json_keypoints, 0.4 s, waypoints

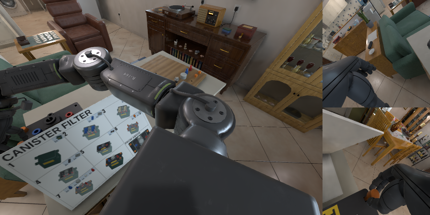R 586 14 1005, 0 0 -100, -18 98 0, 13, tips 12 25 104, 20 49 105, 5 52 105, -9 36 47, -18 35 43. L 514 244 1244, 0 0 -100, -100 0 0, 81, tips 13 10 103, 18 -89 104, 3 -90 105, -11 -90 102, -24 -88 86. Base. Head -63 52. Camera 88 -66 1405, 28 -55 -78, -89 -45 0
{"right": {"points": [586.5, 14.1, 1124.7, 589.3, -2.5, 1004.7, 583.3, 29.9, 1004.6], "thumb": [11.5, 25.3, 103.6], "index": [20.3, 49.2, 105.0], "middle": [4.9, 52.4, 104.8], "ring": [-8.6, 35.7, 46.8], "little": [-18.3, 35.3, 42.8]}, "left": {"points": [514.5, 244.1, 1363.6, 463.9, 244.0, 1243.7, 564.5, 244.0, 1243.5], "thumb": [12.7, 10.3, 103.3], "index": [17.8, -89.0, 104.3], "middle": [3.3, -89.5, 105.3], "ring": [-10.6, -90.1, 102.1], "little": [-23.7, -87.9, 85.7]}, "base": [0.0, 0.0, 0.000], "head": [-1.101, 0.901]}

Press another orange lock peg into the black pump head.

{"right": {"points": [586.5, 13.6, 1122.0, 588.1, 3.3, 1002.0, 584.4, 23.4, 1002.0], "thumb": [15.1, 50.3, 93.5], "index": [18.0, 38.7, 101.1], "middle": [4.4, 37.3, 97.0], "ring": [-8.8, 35.1, 47.4], "little": [-18.0, 35.3, 42.8]}, "left": {"points": [514.4, 244.1, 1363.5, 463.9, 244.2, 1243.6, 564.5, 244.2, 1243.5]}, "head": [-1.099, 0.901]}
